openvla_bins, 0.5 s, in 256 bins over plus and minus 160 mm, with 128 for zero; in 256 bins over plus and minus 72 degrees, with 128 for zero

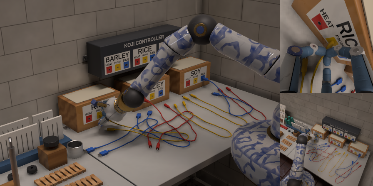R -140 95 1611, -47 32 82, 51 -67 55, 1, tips 0 -8 133, 5 4 130, -9 6 133. Base. Camera 1548, -1 -92 -38

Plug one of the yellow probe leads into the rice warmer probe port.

130 129 128 128 128 128 27 128 115 133 141 135 135 114 136 136 128 128 128
